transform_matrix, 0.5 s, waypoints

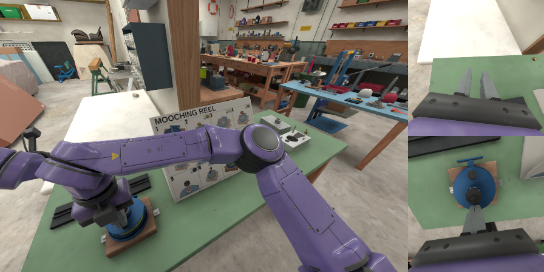R 341 147 112, 1 2 -100, 29 -96 -1, 0. L 582 334 139, 77 0 -64, 0 -100 0, 24. Base. Camera 134 -22 494, 79 -20 -58, -25 -97 0
right matrix: 0.958 0.288 0.008 0.341 0.288 -0.957 0.016 0.147 0.012 -0.013 -1.000 0.112; gripper: 0.000
left matrix: 0.642 0.000 0.767 0.582 0.000 -1.000 0.000 0.334 0.767 0.000 -0.642 0.139; gripper: 0.024
base: 0.000 0.000 0.000

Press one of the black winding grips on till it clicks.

right matrix: 0.958 0.287 0.001 0.343 0.287 -0.958 0.007 0.147 0.003 -0.007 -1.000 0.115; gripper: 0.005
left matrix: 0.649 0.005 0.761 0.583 0.003 -1.000 0.004 0.334 0.761 -0.001 -0.649 0.137
